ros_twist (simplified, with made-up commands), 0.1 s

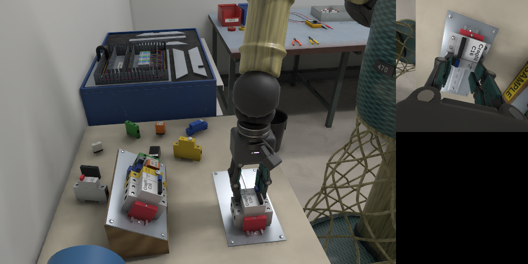R 613 116 68, 0 0 -100, 98 -19 0, 44. Base. Camera 858 577 553, -23 -80 -55, -96 29 -2

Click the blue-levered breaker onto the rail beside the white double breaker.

twist: {linear: {x: 0.000, y: 0.000, z: 0.000}, angular: {x: 0.00, y: 0.00, z: 0.00}}
gripper: {position: 0.058}
cmd_vel: {linear: {x: 0.000, y: 0.000}, angular: {z: 0.00}}
